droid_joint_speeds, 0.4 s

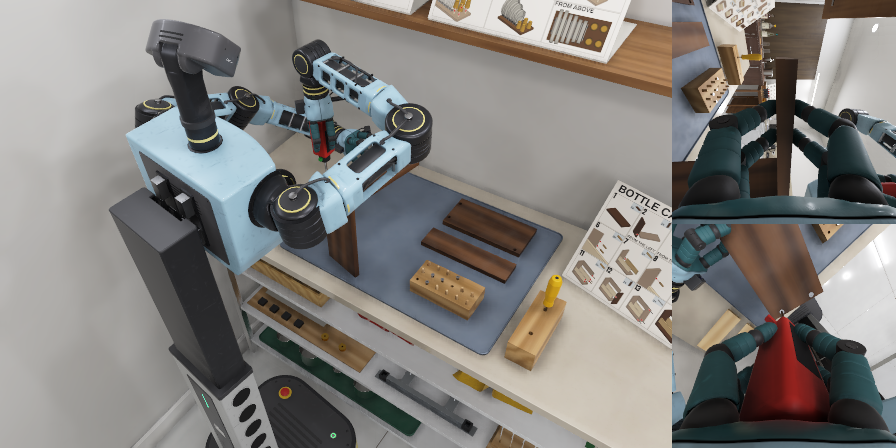R joints 99 14 -82 101 102 -102 -145, 368 16 429, -4 -5 -100, -58 -81 6, 15, tips 21 -14 127, 19 17 129, -19 17 129, -19 -17 129. L joints 69 15 -121 36 -150 -79 52, 544 5 280, -8 -100 6, 2 6 100, 8, tips 19 12 130, 19 -12 130, -19 -13 130, -19 12 130. Torso joints 925. Base. Camera -395 -849 1291, 47 53 -71, 69 -72 -8

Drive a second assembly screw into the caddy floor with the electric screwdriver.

[0.00, 0.00, 0.00, 0.00, 0.00, 0.00, 0.00, 1.00, 0.000, 0.000, 0.000, 0.000, 0.000, 0.000, 0.000, 0.000, 0.000, 0.000, 0.000, 0.000, -0.02, -0.06, -0.01, -0.12, -0.01, -0.07, 0.03, 1.00, 0.000, 0.000, 0.000, 0.000, 0.000, 0.000, 0.000, 0.000, 0.000, 0.000, 0.000, 0.000, 0.000, 0.000, 0.000, 0.000]
